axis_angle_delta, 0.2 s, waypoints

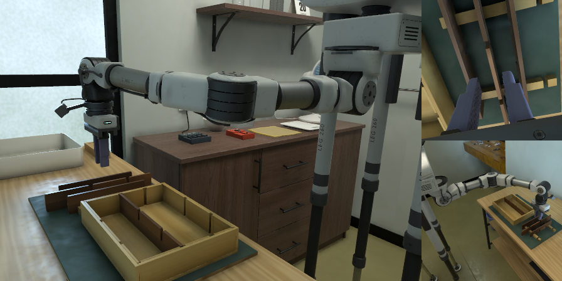R 776 -303 915, 0 0 -100, 11 -99 0, 26. Base. Camera 950 529 1166, -50 -83 -23, -86 51 2

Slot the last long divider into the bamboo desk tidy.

position: 0.1 0.0 -2.0
